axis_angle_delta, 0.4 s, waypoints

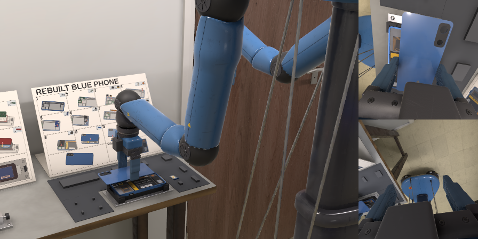R 634 -67 255, 0 0 -100, 0 -100 0, 94. L 430 327 67, 0 1 -100, 98 17 0, 75. Base. Camera -828 669 764, 86 -35 -37, -36 -93 3

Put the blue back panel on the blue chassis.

right position: 0.0 0.0 0.0
left position: -2.3 -3.1 -1.5; rotation: -0.97 0.23 -0.02 0.3; gripper: 7.2
base: 0.0 0.0 0.0
